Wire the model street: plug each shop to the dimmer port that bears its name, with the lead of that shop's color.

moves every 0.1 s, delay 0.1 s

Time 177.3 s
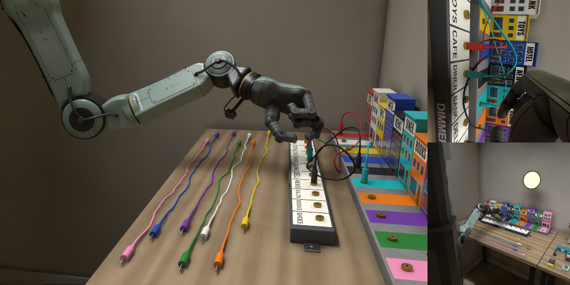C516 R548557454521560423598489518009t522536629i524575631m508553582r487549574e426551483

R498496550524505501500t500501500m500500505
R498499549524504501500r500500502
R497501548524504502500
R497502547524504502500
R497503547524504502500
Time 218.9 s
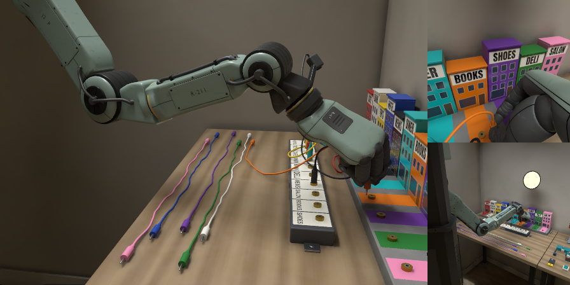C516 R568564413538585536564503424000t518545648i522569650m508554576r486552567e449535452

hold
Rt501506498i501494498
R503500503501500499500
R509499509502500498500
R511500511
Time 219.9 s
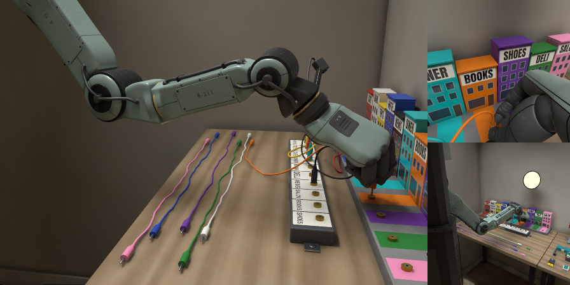C516 R572565417540584538565504424000t519545648i522569650m508554577r487551568e451534453

R500504500
hold
hold
hold
R499503501499500498500t502510497i501490497
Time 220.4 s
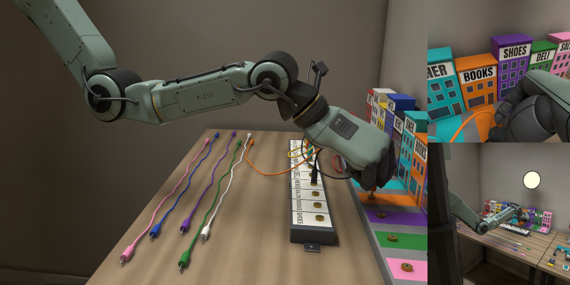C516 R572566417540584537565503424000t519545648i522569650m508554577r487551568e451534453

R499506501497500497500t502512496i501489496
R499507501t502513496i502487496
R499507501t502516495i502485495m500500499
R500506501t502518494i503482494
Rt502521493i503479492
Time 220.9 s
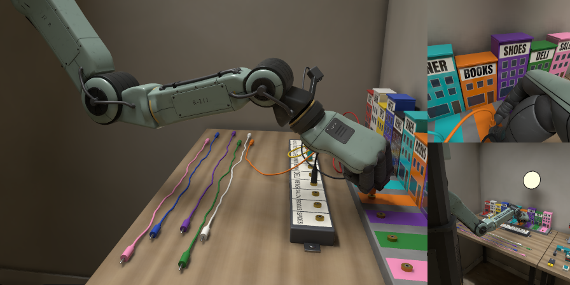C516 R572568417542584535565499424000t519547647i522567650m508554576r487551568e449536454

Rt503514494
Rt503509497i502487495m500500501
Rt503505499i501492497m500500503r500499502
R501502502t502490503i499506501m500499510r500498508
R501501501t502487502i499509501r500498508
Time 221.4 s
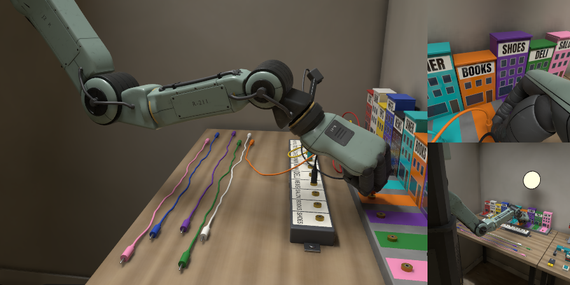C516 R572569416542584535564499423000t518551646i522565649m508554578r487551569e448536454

R500500499t502487502i499509501r500499507
Rt501491501m500500503r500499505
R500499499t500497500m500500503
R503497502499500499500
R505496504497500498500t500501500m500500502r500500501
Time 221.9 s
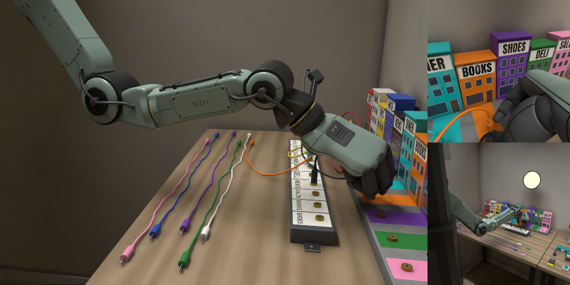C516 R572569416542584535565500424007t519537649i521574650m508553588r487548579e449536454

R504497504
hold
hold
hold
R499499500t500502500i500498500
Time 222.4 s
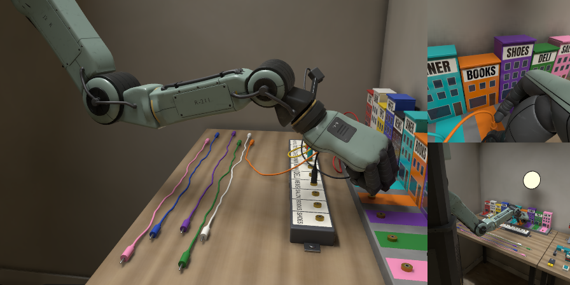C516 R573568417543584533565497424006t519538649i521574650m508553589r487548580e449536455

R499498501t500505500i500495500
hold
R500500501t500505500i501495500
Rt500499500i501495500
R500501500t501505498i501495498
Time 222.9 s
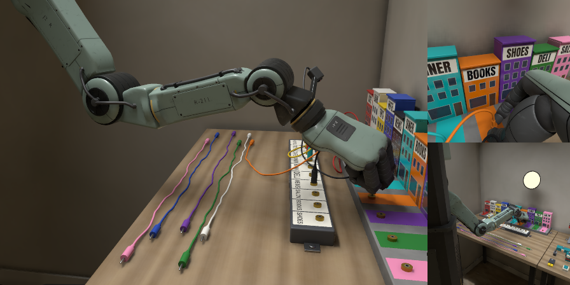C516 R573568417543584533565497424000t519542649i522570651m508553589r487548580e449536455

Rt502517495i503484494m500500497r500501497
R500501500t503527490i504476489m500500496r500500496
R500501499t503529489i505473488
R500501498m500500496r500500497
Rm500500496r500500497
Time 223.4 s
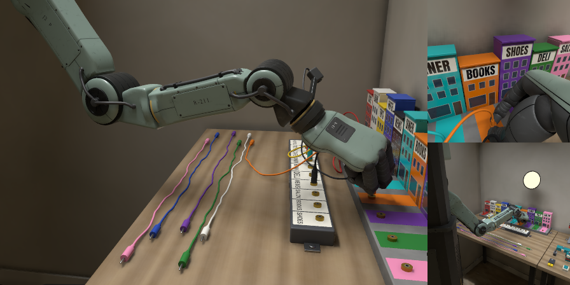C516 R573568417543584533565497424000t519544648i523568650m508553585r487548576e449536455

R500503499m500500496r500500497
Rm500500496r500501497
Rm500500496r500501497
hold
Rm500501497r500501497
